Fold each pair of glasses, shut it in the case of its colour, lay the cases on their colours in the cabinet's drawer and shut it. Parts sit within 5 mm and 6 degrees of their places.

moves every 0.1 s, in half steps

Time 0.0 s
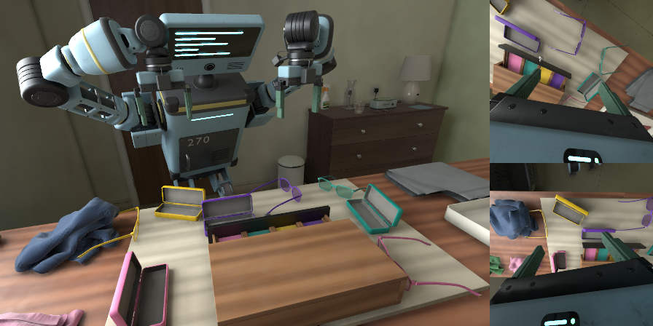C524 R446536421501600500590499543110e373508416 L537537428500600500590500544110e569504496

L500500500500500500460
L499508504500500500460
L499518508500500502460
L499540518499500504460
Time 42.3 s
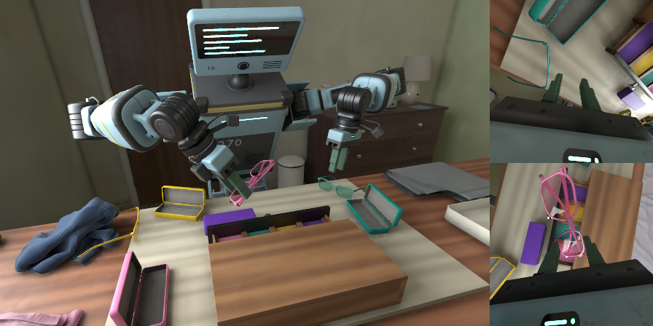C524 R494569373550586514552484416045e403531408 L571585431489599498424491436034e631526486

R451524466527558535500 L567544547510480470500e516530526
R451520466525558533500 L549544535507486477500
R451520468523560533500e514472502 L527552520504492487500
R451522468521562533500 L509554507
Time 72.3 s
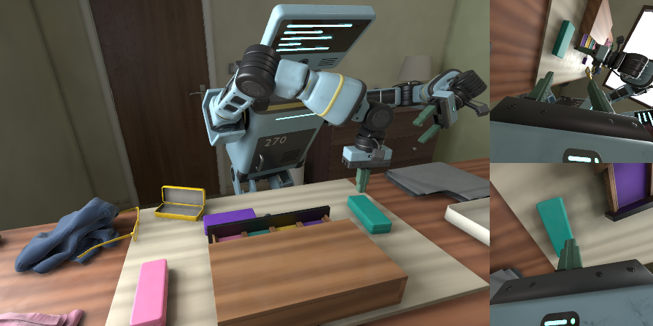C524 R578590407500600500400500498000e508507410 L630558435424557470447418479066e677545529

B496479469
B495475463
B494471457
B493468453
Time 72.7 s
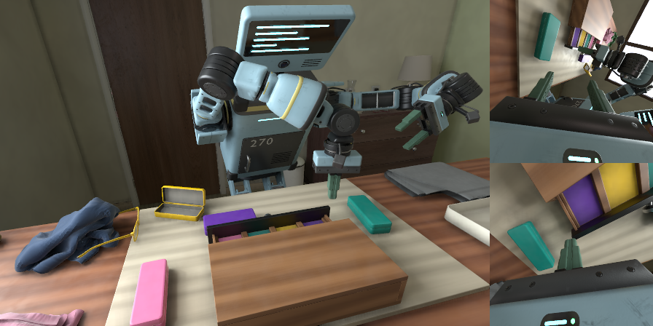C524 R553590400500600500400500509000e486507411 L608558422421557479445418485066e667545511

B493466450
B493465448
B492464446
B492463445
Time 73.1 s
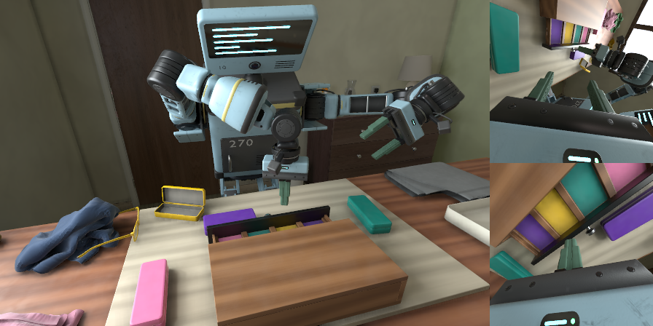C524 R519590395500600500403500525000e455507417 L577558408419557492443418494066e649545487

B492463445
B492464447
B493466449
B494468453
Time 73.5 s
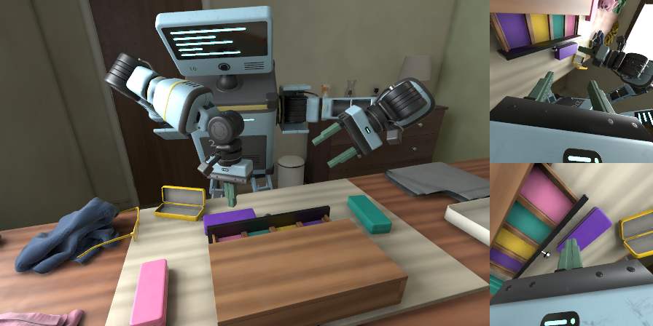C524 R484590396500600500408500540000e424507428 L543558400418558504443418503066e627545466

L502500500 B494470457
R500500500 B495474462
B496478467
B496482473
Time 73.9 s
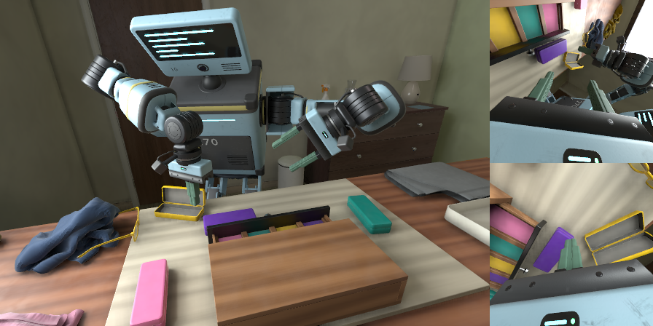C524 R460590400500600500413500550000e402507439 L519558397419558513443418509066e608545452

B497487480
B499492487
hold
hold
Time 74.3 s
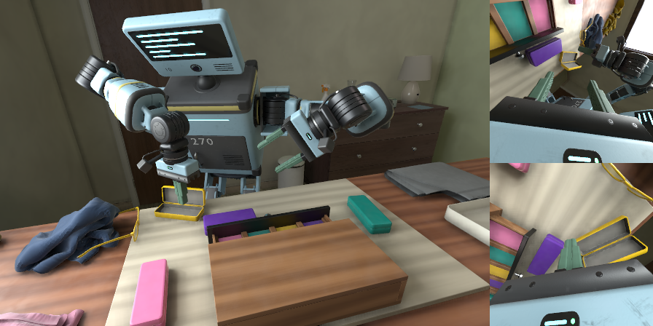C524 R453590401500600500415500553000e395507443 L512558397420558516443418511066e602545448

hold
hold
hold
hold
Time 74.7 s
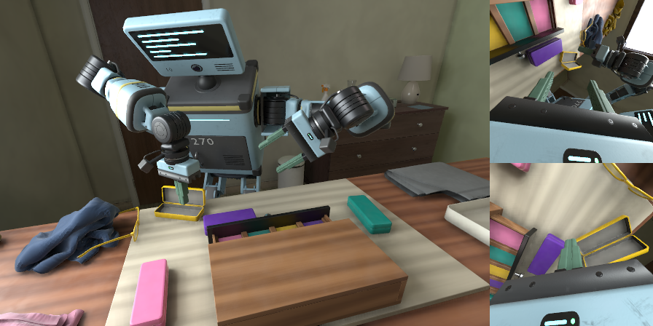C524 R453590401500600500415500552000e395507443 L513558397420558516444418511066e602545448

hold
hold
R488500498498492502534
R471500496499482506500e478510499
R446500491498468512500e462516499
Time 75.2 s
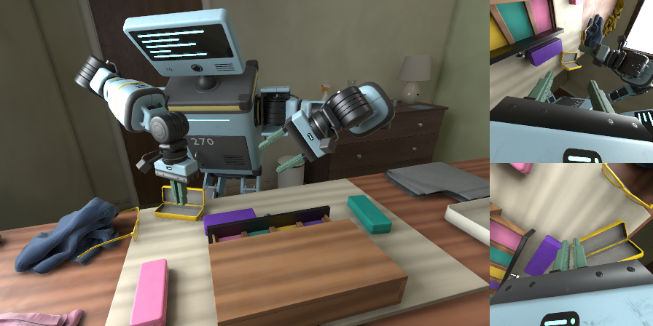C524 R452590401499600499413499549009e393508443 L513558397420557516444418511066e602545448

R423500487498454516500
R409498483499444520500
R403500483501440522500
R407498483503442524500e455510510
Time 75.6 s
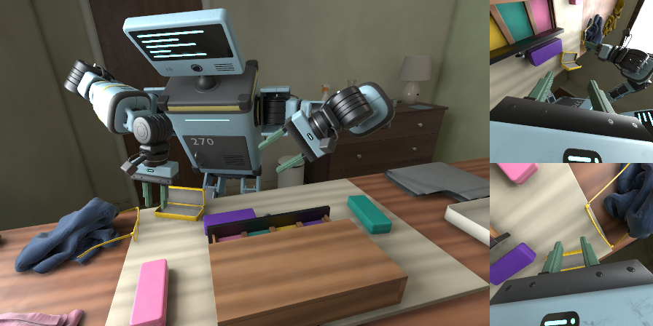C524 R435590398487599496402487516034e384510444 L513558397420557516444418511066e602545448

R415500484505448522500e454520506
R438518489504462516500
R463534493503476510500
R484540498501488506500
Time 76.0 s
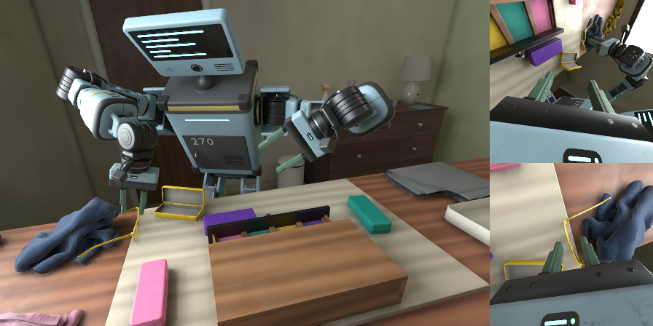C524 R419592395475597492405474482034e377514445 L513558397420558516444418511066e602544448

R496538501
R500524500
hold
hold
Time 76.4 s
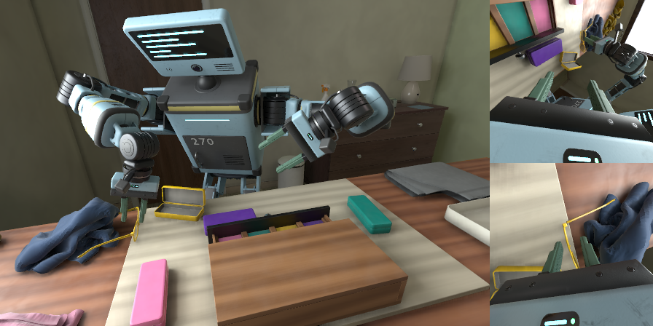C524 R417598395474596491406473479034e377516444 L513558397420558516444418511066e602545448

hold
R500512500500500500486
R500524500
R500534502
R502536500500502498500
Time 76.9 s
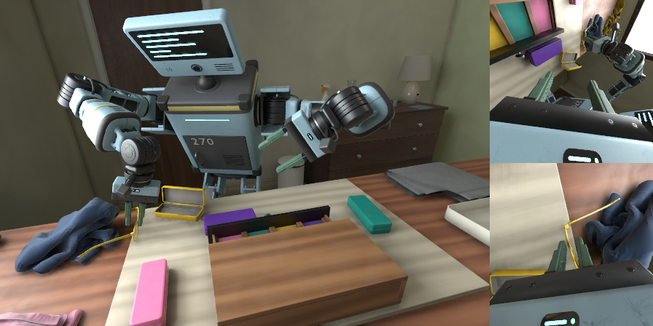C524 R417603395474596491406472479020e377519443 L513558397420558516444418511066e602545448

R502532500
R500520500500500500500
R500510502
hold
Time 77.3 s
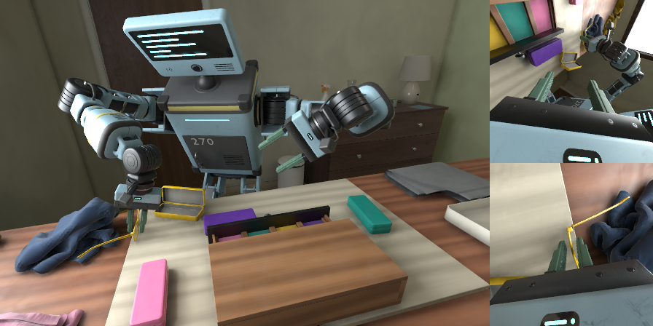C524 R418608395474596492406473480020e377521442 L513558397420558516444418511066e602545448

R500500500
hold
R500500498500500500494
hold
R500500500500500500494
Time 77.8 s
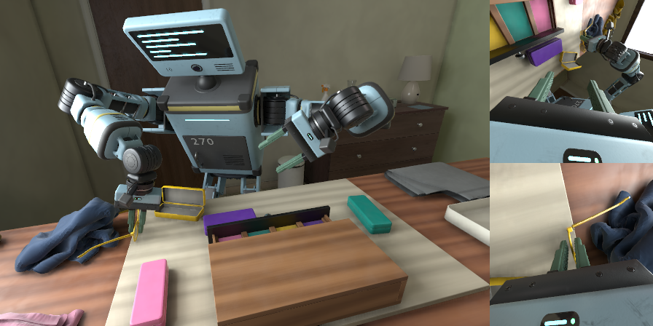C524 R418608395474596492406473480014e377521442 L513558397420558516444418511066e602545448

hold
R500500500500500500497
hold
R500500500500500500497
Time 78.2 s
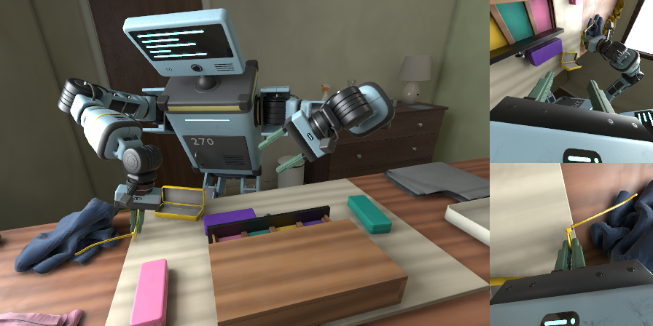C524 R418608395474596492406473480004e377522442 L513558397420558516444418511066e602545448

hold
R502498502
R511492505501500494500
R521484507505500489500
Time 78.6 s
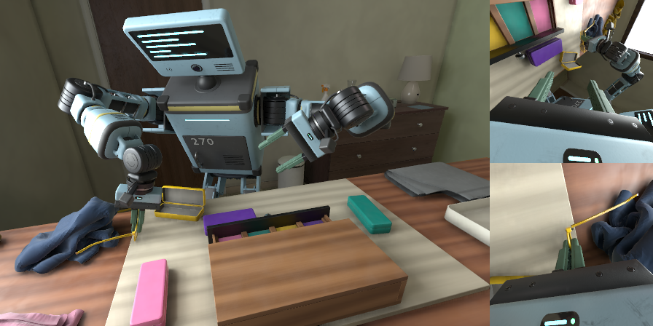C524 R419607395476597492405475480003e377521442 L513558397420558516444418511066e602545448

R530478512506500485504
R538476515506500483500
R545478518506500485500
R547482520505502489500e514490498
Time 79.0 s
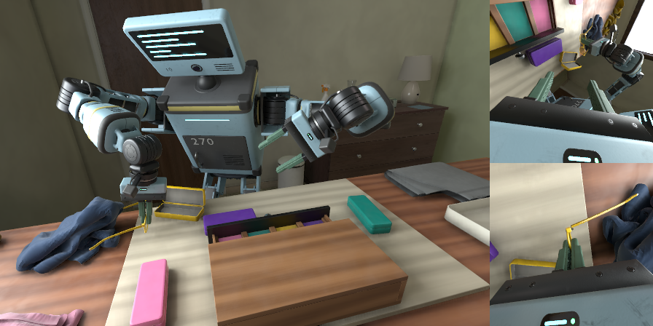C524 R426602398487599496403487479003e375521443 L513558397420558516444418511066e602545448

R549488519
R549490517
R547490516500500502500
R540484515
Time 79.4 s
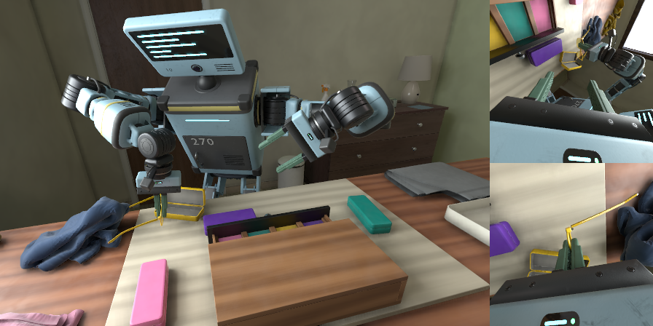C524 R437600402489599497403488479003e382519441 L513558397420558516444418511066e602545448

R528460510
R513438504
R504424499499504494500 L494498503
R505420493498508488500 L482498504
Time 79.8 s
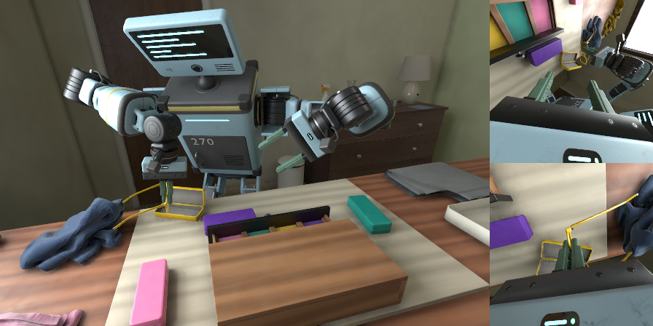C524 R441588403490599496402490480003e382513443 L512558397420557516444418511066e602545448

R508430487497516476500 L457496510
R510444482497524466500e459490522 L434494517
R509450481499526462500e452500521 L414492522
R511448480498528460500e452508519 L402492524
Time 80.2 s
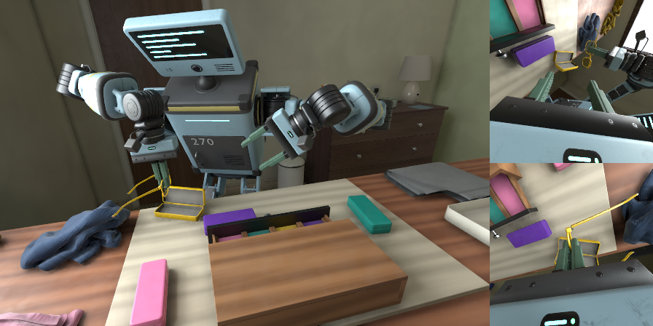C524 R443575400512599494401511495003e374511447 L499556400420558516443418511066e598544443

R513450480502528457500e452516517 L398492524
R513450480504528457500e456516516 L399492526
R513448480504526459500 L399490526
R512452482507524461500 L399490526
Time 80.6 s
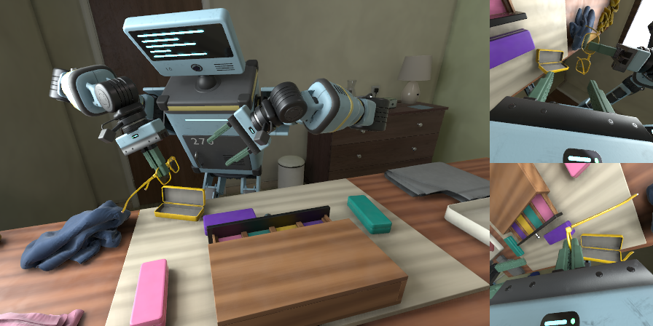C524 R446563396540591491410541516003e365514451 L477554405420558516443418511066e588541432

R508464487506518469500 L403490526
R505476491505512479500 L410490523e440476458
R503486495503506490500 L436494517e453480470
L461496510e469486482
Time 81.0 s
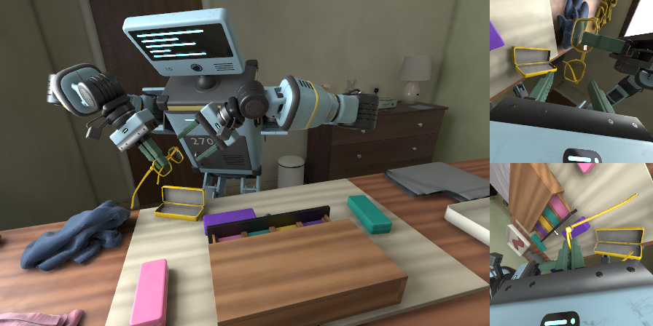C524 R447558394554583489421555526003e361517452 L459553410420558516443418511066e576536422

L482498504e485492492
hold
R500502500
hold
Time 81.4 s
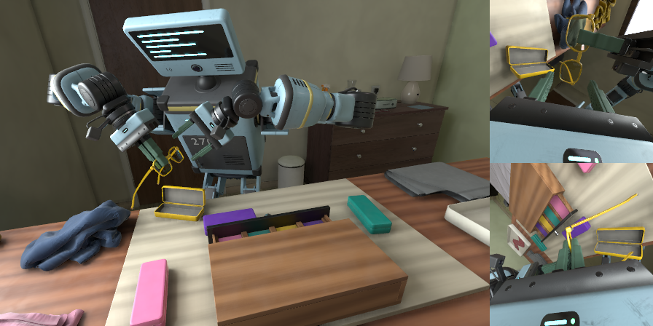C524 R447558394554583489420555526003e361517452 L456552411420558516443418511066e574535421

hold
hold
L490508499500500502500
L480518501
L472524502502500502500
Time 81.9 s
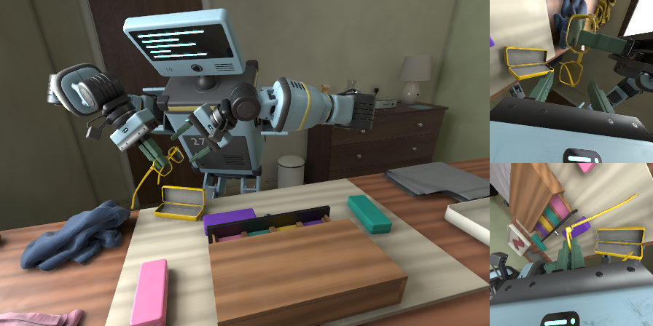C524 R447558394554583489420555526003e361517452 L454554411419557516444418511066e573536420

L470524504502500502500
L476520503
L484512504
L492504501
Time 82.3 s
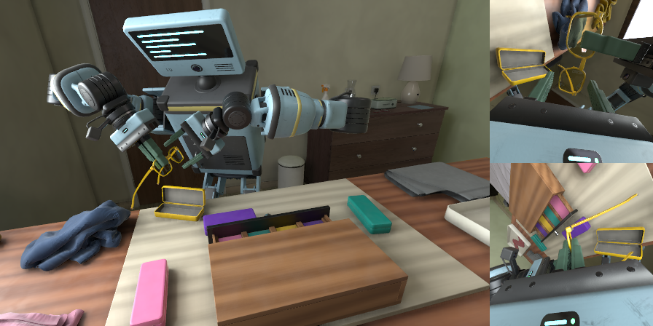C524 R447558394554583489420555526003e361517452 L449558412419556517445417510066e569537418

hold
hold
L500500500500500502475
hold
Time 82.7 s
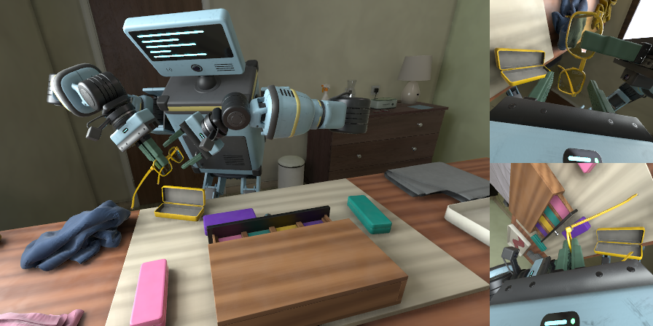C524 R447558394554583489420555526003e361517452 L449558412419556517445417510065e569538418

L500500500500500500500
hold
hold
hold
L500500500500500500495
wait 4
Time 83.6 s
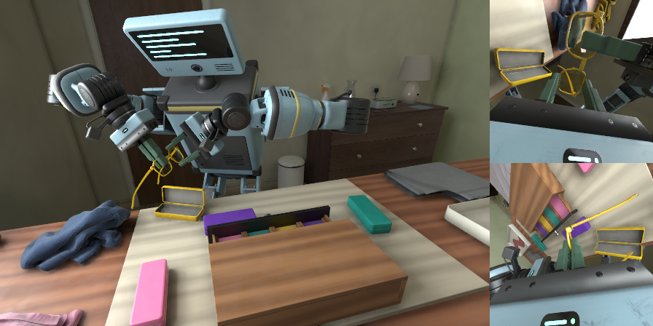C524 R447558394554583489420555526003e361517452 L449558412419556517445417510045e569538418

R500500500500500500515
hold
hold
hold
R500498500
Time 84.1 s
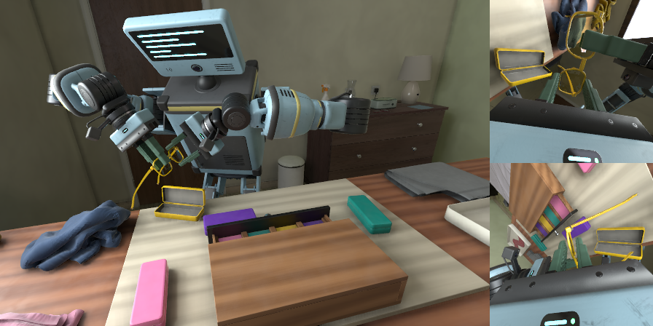C524 R447558394554583489420555526018e361517452 L449558412419556517445417510045e569538418

R496494501
R488482502
R477466505
R472474514495496493500
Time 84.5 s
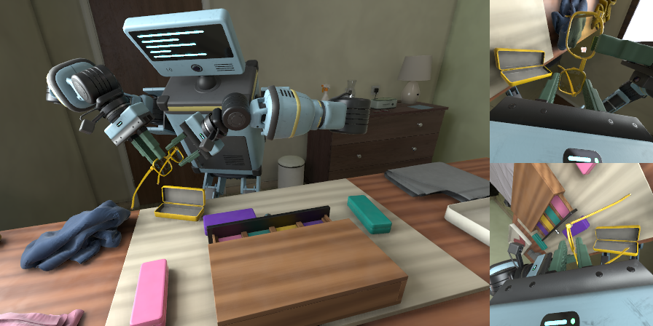C524 R444552394555583489421556525018e360516454 L449558412419556517445417510045e569538418

R471502526489490479500
R475524536488490475500 L500500500
R482526541491492479500
R492522556494494487482
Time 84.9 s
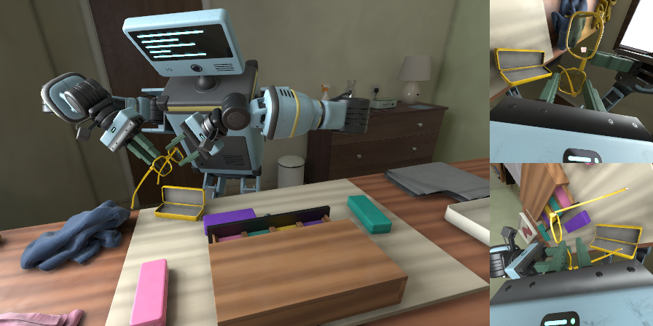C524 R439557402567573487429569516018e347524461 L449558412419556517445417510045e569538418

R499520577e460510544
R503520592e464498547
R505520594e468494547
R509520576
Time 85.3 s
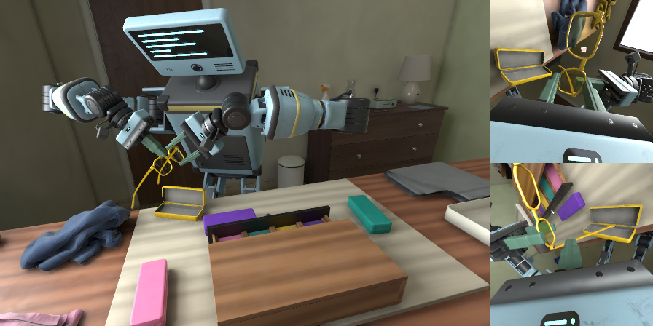C524 R440561421568572487430570515000e339525471 L449558412419556517445417510045e569538418

R516524544
R517526508
R513524476
R506516455 L500500500
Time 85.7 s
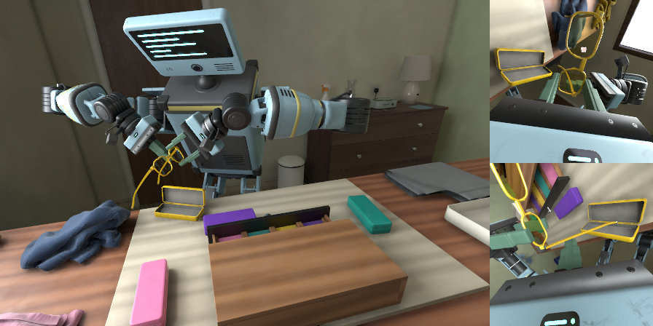C524 R443566421568572487430570515000e340526470 L449558412419556516445417510045e569538418

R502504441
R506490439
R514478441
R518474453
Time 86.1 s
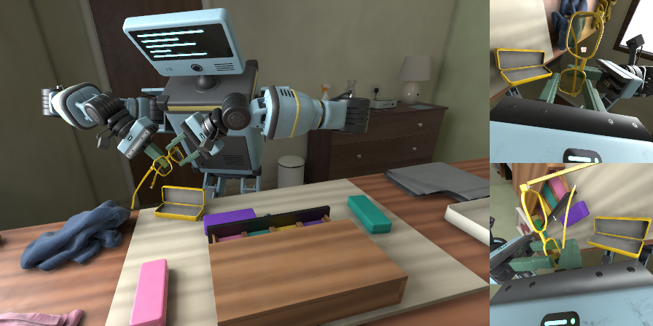C524 R445564409568572488430570515000e345527463 L449558412419556516445417510045e569538418

R518478469
R512486482
R507492491
R500496498
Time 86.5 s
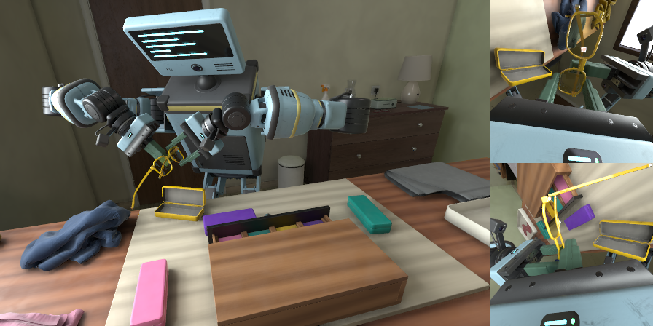C524 R447561405568572488430569515000e349526459 L449558412419556516445417510045e569538418

R496500501
R482500499
R463496495e484504516
R455496480e488506512
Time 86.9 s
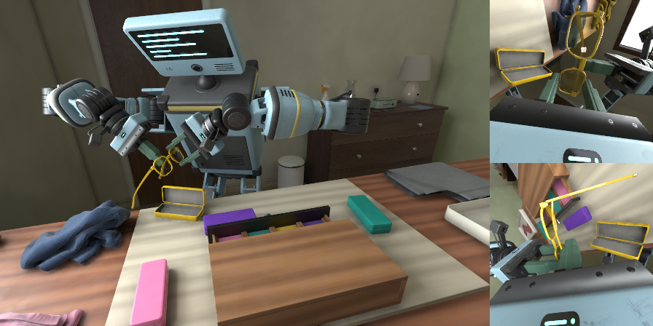C524 R441560405568572487430570515000e346526461 L449559412419556517445417510045e569538418

R457498455e498512498
R464504432e515516478
R470510415e526520466
R476512418e531516463
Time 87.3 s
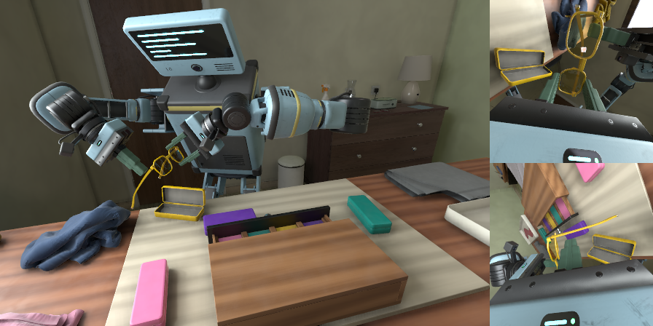C524 R434561389569572488430570515000e349529458 L449558412419556516445417510045e569538418

R489516439e528514470
R504522469500500500500e518512481
R516526498e507510491
R517526524e491502507
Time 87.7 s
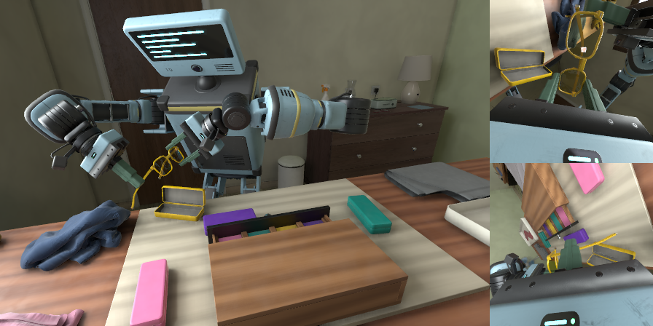C524 R435566385569572488430570515000e353532453 L449558412419556517445417510045e569538418

R511522549e473504524
R509510563e468498531
R513502567e472492530
R522488559e485478522
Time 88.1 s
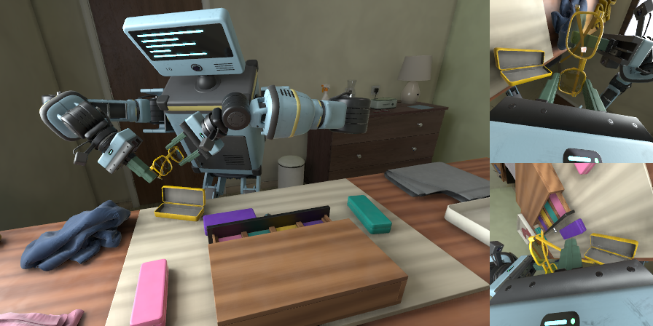C524 R438568397569572487430570515000e347531459 L449558412419556517445417510045e569538418

R532478552e496476513
R534474540
R530476526
R522480513
